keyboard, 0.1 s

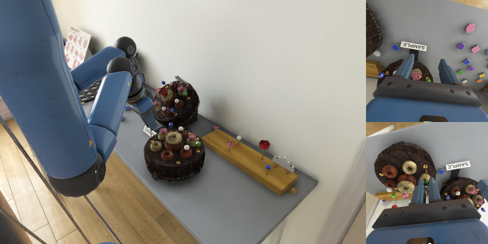R -117 457 699, 27 94 22, -64 0 77, 13. L -197 473 888, 5 100 4, -64 0 77, 63. Camera 620, -1 54 84, 100 2 0

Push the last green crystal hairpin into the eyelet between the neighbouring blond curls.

R> f3 x5
